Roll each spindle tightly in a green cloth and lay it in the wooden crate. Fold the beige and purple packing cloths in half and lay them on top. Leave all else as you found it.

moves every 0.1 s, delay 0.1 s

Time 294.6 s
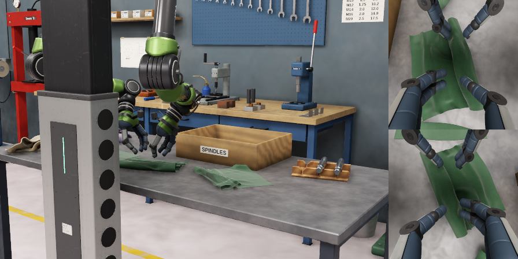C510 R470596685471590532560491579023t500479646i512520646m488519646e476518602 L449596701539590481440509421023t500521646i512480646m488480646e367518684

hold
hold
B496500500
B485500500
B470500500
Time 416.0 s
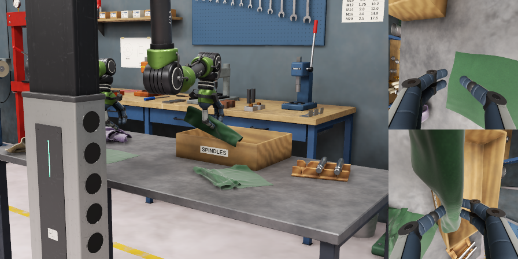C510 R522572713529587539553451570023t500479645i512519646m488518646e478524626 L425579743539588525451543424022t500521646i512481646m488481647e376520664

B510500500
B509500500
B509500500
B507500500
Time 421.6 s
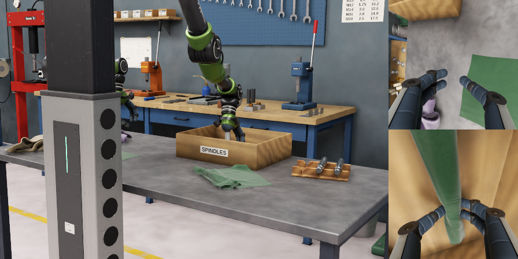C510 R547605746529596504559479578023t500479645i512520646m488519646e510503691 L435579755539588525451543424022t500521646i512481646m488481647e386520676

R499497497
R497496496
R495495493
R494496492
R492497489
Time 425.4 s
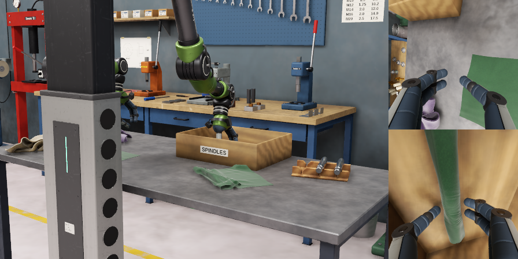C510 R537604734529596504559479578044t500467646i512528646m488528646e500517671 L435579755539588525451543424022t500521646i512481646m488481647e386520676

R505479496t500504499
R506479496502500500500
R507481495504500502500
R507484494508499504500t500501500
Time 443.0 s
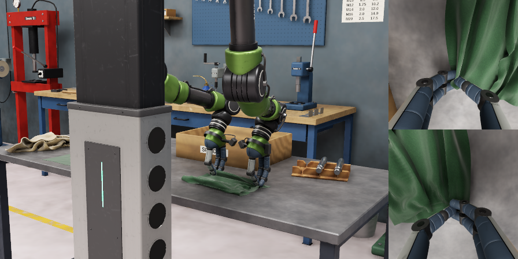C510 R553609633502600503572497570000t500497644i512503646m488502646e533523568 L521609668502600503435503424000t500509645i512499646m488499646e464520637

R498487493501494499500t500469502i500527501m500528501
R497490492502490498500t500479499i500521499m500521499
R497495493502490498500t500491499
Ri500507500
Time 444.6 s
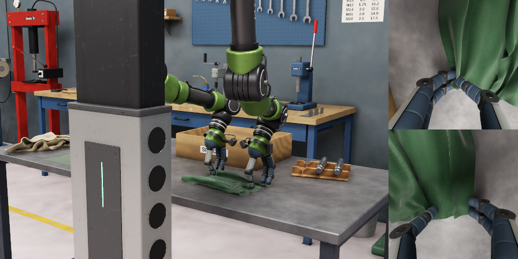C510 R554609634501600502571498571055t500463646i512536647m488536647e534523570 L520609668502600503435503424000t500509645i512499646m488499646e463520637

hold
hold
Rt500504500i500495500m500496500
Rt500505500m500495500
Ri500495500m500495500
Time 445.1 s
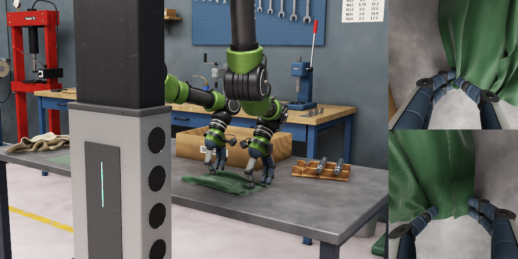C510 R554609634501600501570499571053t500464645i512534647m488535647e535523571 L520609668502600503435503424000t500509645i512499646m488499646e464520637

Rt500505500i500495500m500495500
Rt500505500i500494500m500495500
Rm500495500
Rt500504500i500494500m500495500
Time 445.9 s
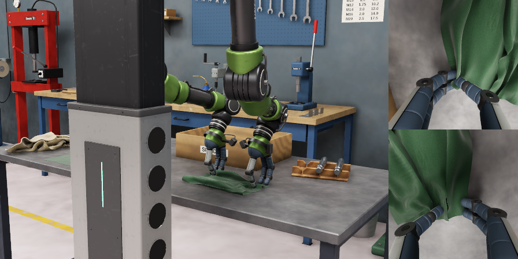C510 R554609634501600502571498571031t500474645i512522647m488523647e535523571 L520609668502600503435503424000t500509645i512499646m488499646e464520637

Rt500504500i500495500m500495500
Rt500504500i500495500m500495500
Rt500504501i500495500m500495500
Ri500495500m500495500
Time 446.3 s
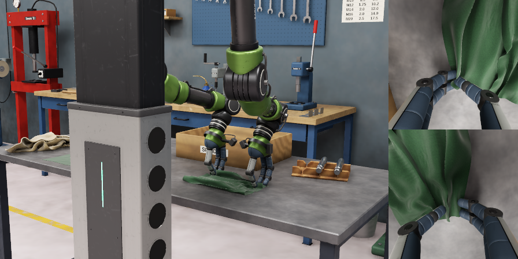C510 R554609634501600502571498571021t500479645i512516647m488517646e535523571 L520609668502600503435503424000t500509645i512499646m488499646e463520637

Rt500504500i500495500m500496500
Rt500504500i500495500m500495500
Rt500505500i500495500m500495500
Ri500495500
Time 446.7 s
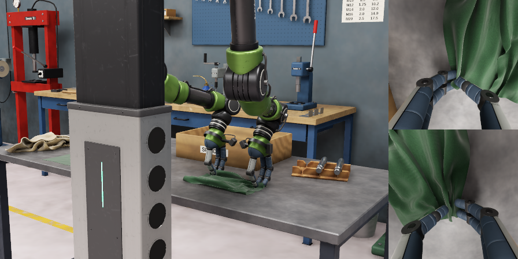C510 R554609634501600502571498571011t500483645i512511647m488512646e535523571 L520609668502600503435503424000t500509645i512499646m488499646e464520637

Rt500504500i500495500m500496500
Rt500504500i500495500m500496500
Ri500495500m500496500
Rt500503500i500495500m500496500
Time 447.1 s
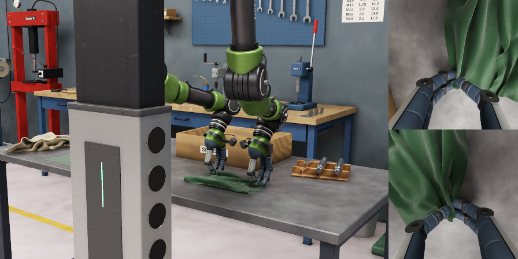C510 R554609634501600502571498571001t500488645i512505646m488507646e535523571 L520609668502600503435503424000t500509645i512499646m488499646e464520637

Rt500504500i500496500m500496500
Rm500496500
Rt500502500m500495500
Rt500504498i500496498m500497498
Rt500512494i500489495m500491495
Rt500519491i500484492m500486493
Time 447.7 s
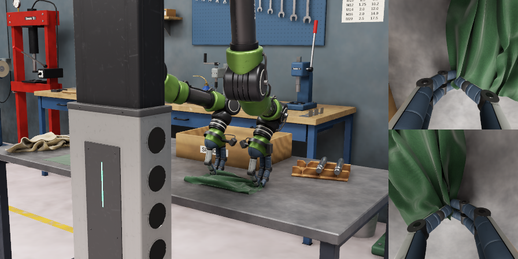C510 R554609634501600502571498571000t500489646i512503647m488503647e535523571 L520609668502600503435503424000t500509645i512499646m488499646e464520637

Rt500520489i500483491m500485492
Rt500520490m500486493
hold
hold
hold
R499501498
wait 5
R499501498
hold
hold
hold
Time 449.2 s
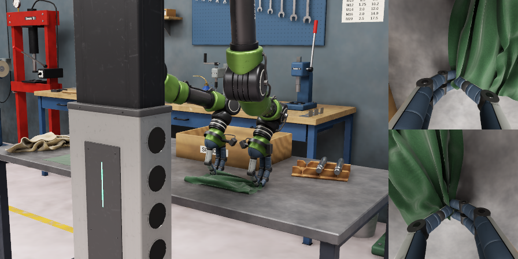C510 R554609633501600502571498571000t500490645i512502646m488502646e534523570 L520609668502600503435503424000t500509645i512499646m488499646e463520637

hold
R499501498
hold
R498501498
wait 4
R499501498
hold
hold
R499497499502499498500 L498497499502500499500
R499492499504499496500 L498493498504500497500
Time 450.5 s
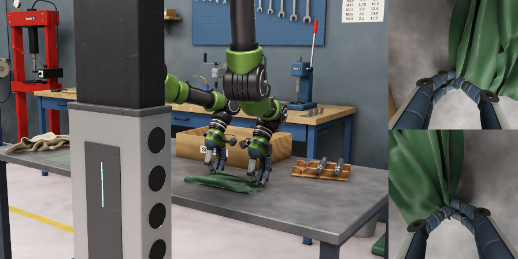C510 R554609633501600502571498571000t500490645i512502646m488502646e534523570 L520609668502600503435503424000t500509645i512499646m488499646e463520637

R499485500507499494500 L497485497507500495500
R499478499510498492500 L496478495510500493500
R499469499513497490500 L493469493512499490500
R498462499514495488500 L491462491514497488500
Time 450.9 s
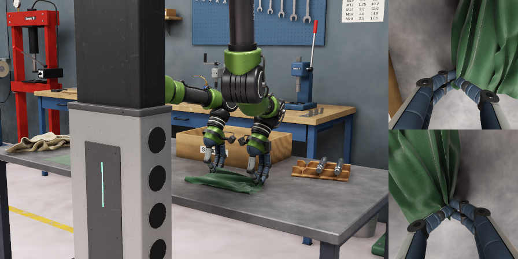C510 R554605633506599508569490571000t500491645i512502647m488502646e532524564 L520606668506599509435511425000t500509645i512499646m488499646e458522633

R498457499514494487500 L489457489515496487500
R497456499514493486500 L489455489515496487500
R497456499514493486500 L489455489515496487500
R497456499514494486500 L490456490515497488500
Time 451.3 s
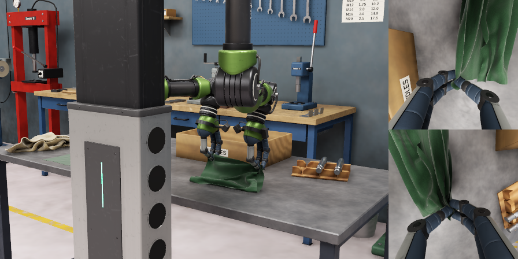C510 R554593634519595524562470572000t500491645i512502647m488502646e527524552 L517593665519595525440531426000t500509645i512499646m488499646e442524623

R497455498513496488500 L491456490513497489500
R497455496512497490500 L493455492512498490500
R497454496511498491500 L494454493511499491500
R497454495511499492500 L495454494510500492500
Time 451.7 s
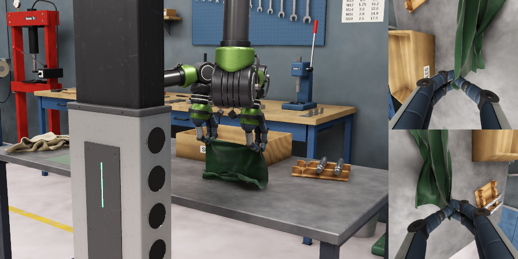C510 R553578634530587539552451570000t500491645i512502647m488502646e524523541 L515578663530587540448550430000t500509645i512500646m488499646e429524617

R496454495510500492500 L496454495510500493500
R496454495510500493500 L496454495510500493500
R496454495509500493500 L496454495510500493500
R497454496509500493500 L497454496509500493500
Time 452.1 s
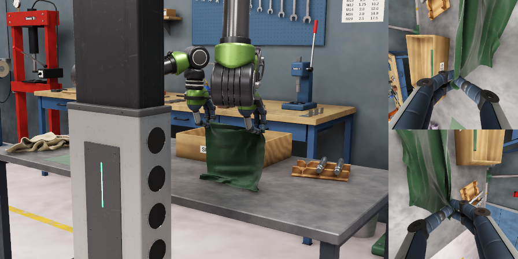C510 R552563632537579549547439563000t500491645i512502647m488502646e524522533 L514563661537579549453561437000t500509645i512500646m488499646e422523615

R497454496508500494500 L497454496508500494500
R498454497508500494500 L498454497508500494500
R498457497507500495500 L498457497507500495500
R498461497506500495500 L498461497506500495500
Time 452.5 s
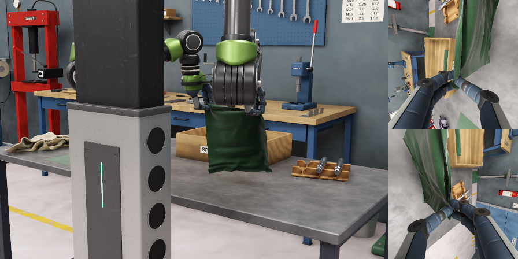C510 R552548631542571556542430557000t500491645i512502647m488502646e524521529 L513548660542571556457570443000t500509645i512500646m488499646e418522615

R498468498505500496500 L498468498505500496500
R498475498504500497500 L498475498504500497500
R499485499 L498485499
L499492499
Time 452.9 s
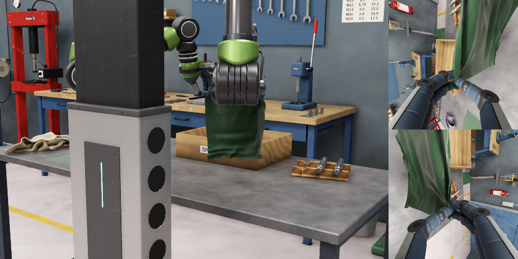C510 R551536631545566560539425553000t500491645i512502647m488502646e525520528 L513536660546565560461576448000t500509645i512500646m488499646e418522616

hold
R500499500
hold
hold
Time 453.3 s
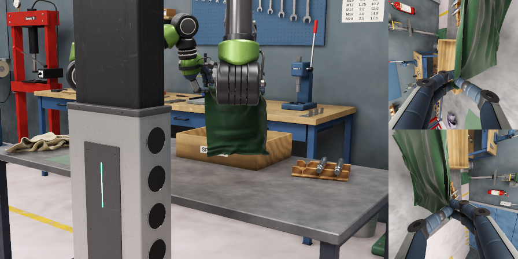C510 R551534631546565561538424552000t500491645i512502647m488502646e526520528 L512534660546564561461576448000t500509645i512500646m488499646e418522616

hold
hold
hold
hold
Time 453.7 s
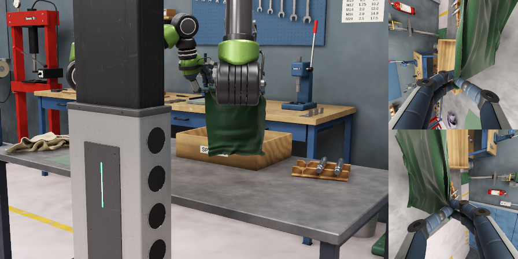C510 R551534631546565561538424552000t500491645i512502647m488502646e525520528 L512534660546564561461576448000t500509645i512500646m488499646e418522616

hold
hold
hold
hold
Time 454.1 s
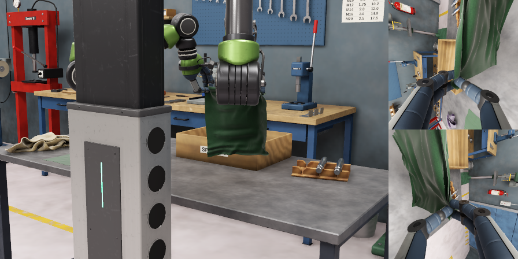C510 R551534631546565561538424552000t500491645i512502647m488502646e525520528 L512534660546564561461576448000t500509645i512500646m488499646e418522616

hold
hold
hold
hold
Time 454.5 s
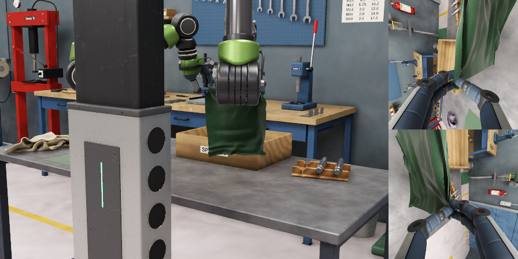C510 R551534631546565561538424552000t500491645i512502647m488502646e525520528 L512534660546564561461576448000t500509645i512500646m488499646e418522616

hold
hold
hold
hold
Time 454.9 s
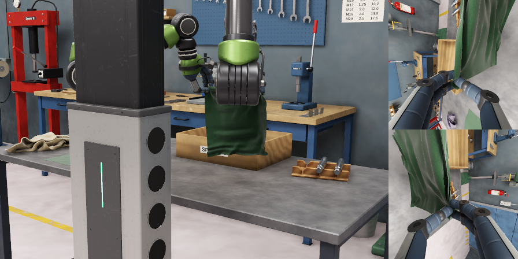C510 R551534631546565561538424552000t500491645i512502647m488502646e525520528 L512534660546564561461576448000t500509645i512500646m488499646e418522616

hold
hold
hold
hold
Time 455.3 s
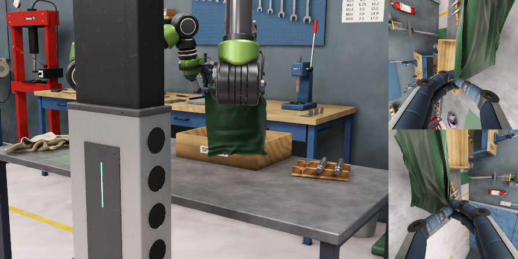C510 R551534631546565561538424552000t500491645i512502647m488502646e525520528 L512534660546564561461576448000t500509645i512500646m488499646e418522616

hold
B499500500
B493500500
B481500500
B467500500
B455500500
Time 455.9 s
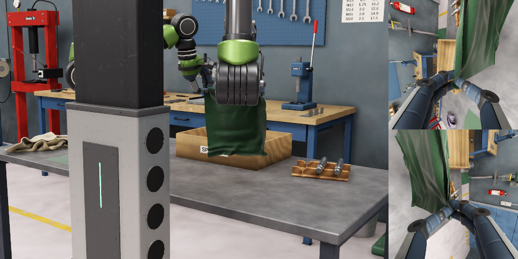C510 R550535630545565561539424552000t500491645i512502647m488502646e524520526 L511535658546565561461576448000t500509645i512500646m488499646e416522614

B445500500
R496498495 B438500499
B434500499
B434500500
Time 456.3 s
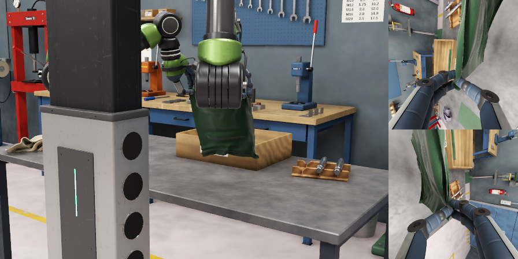C510 R537534611546565561538424552000t500491645i512502647m488502646e511520508 L498534640546564561461576449000t500509645i512500646m488499646e403522597

B436500500
B441500500
B448500499
B458500500
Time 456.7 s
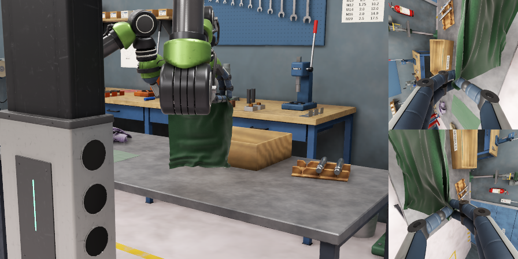C510 R521534590546565561538424552000t500491645i512502647m488502646e495520487 L482534619546564561461577449000t500509645i512500646m488499646e388522576

B469500500
B482500500
hold
hold
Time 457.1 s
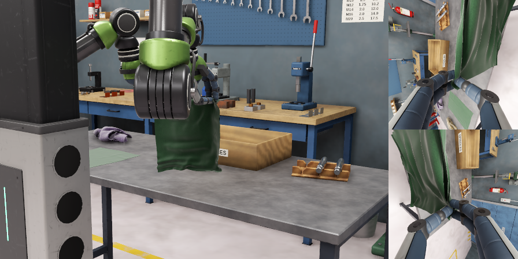C510 R512534578546564561538423552000t500491645i512502647m488502646e487520476 L473534607546564561461577449000t500509645i512500646m488499646e380522565

hold
hold
hold
hold
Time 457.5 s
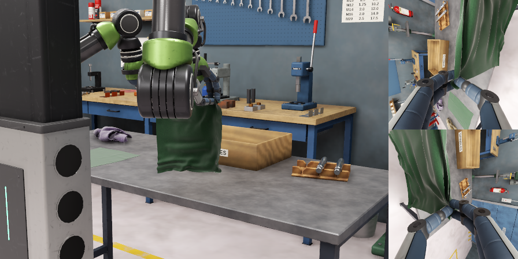C510 R514535580546565561539424552000t500491645i512502647m488502646e487520477 L475534609546565561461576448000t500509645i512500646m488499646e380522565

hold
hold
hold
hold
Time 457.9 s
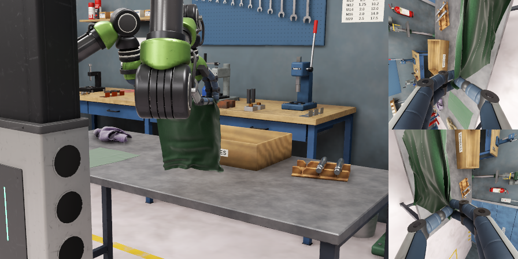C510 R512534579546565561538424552000t500491645i512502647m488502646e487520476 L474534608546564561461577449000t500509645i512500646m488499646e380522565

hold
hold
hold
hold
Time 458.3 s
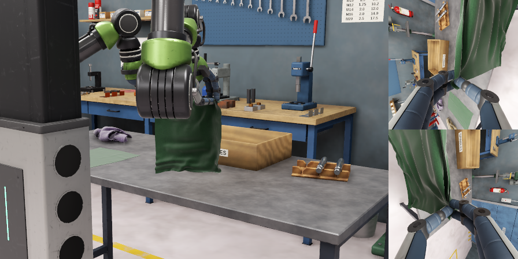C510 R513534579546565561539424552000t500491645i512502647m488502646e487520476 L474534608546565561461576448000t500509645i512500646m488499646e380522565

hold
R500506500499500501500 L500506500499500501500
R500514500498500502500 L500514500498500502500
R501525500496500503500 L501525500496500503500
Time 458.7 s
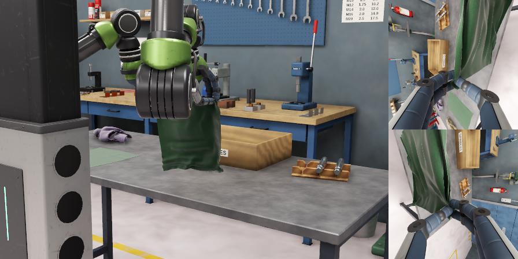C510 R513534579546565561539424552000t500491645i512502647m488502646e487520476 L474534608546565561461576448000t500509645i512500646m488499646e380522565

R501534500495500504500 L501534500495500504500
R501542500494500504500 L501542501494500504500
R501548501493500505500 L501548501493500505500
R501551501492500506500 L501551501492499506500
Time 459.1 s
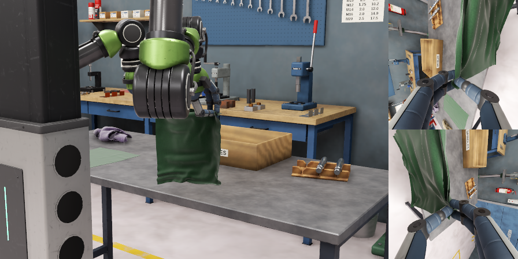C510 R513542579543569558541427555000t500491645i512502647m488502646e486520476 L474542608544569558459573445000t500509645i512500646m488499646e380522564

R501552500491500507500 L501552500490499507500
R500551500490500508500 L500552500489500508500
R500552499489500508500 L500551500489500508500
R499552499489500509500 L499552500489500508500
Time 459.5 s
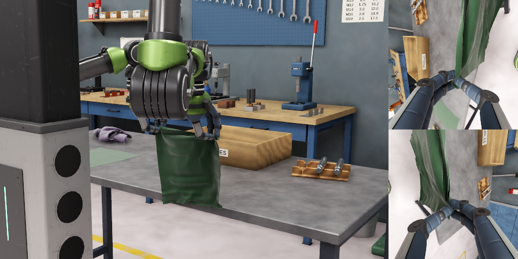C510 R513561580538578550546437562000t500491645i512502647m488502646e485521479 L475561608537578551454563438000t500509645i512500646m488499646e382522563

R500552500489500509500 L499552500489500508500
R500551500488500509500 L500552500488500509500
R501551501487500509500 L500551500487500510500
R500551501486500510500 L501551501486500510500
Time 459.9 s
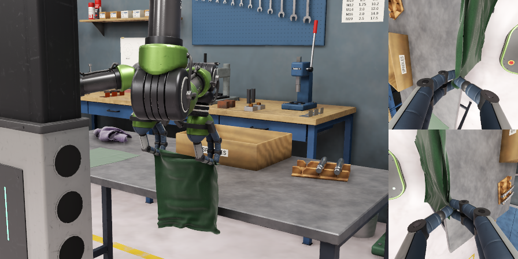C510 R513579579530587540552450569000t500491645i512502647m488502646e485523486 L474579608530587540448550431000t500509645i512500646m488499646e388523564

R501551502486500510500 L502551502486500510500
R503547505487500510500 L504548505487500509500
R506542507488500509500 L506542508488500509500
R508532510491500508500 L507532510490500507500
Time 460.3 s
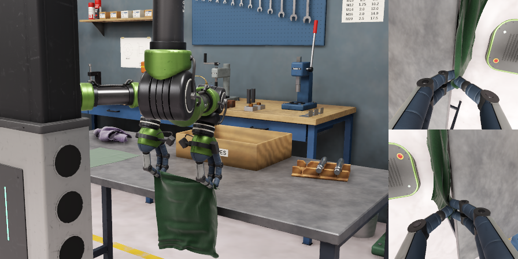C510 R514596580520594526556467576000t500491645i512502647m488502646e487524497 L475596609519594526444533424000t500509645i512500646m488499646e398524569

R508523510493500506500 L507522511493500506500
R506512507 L505512507
R502505503
L500501500
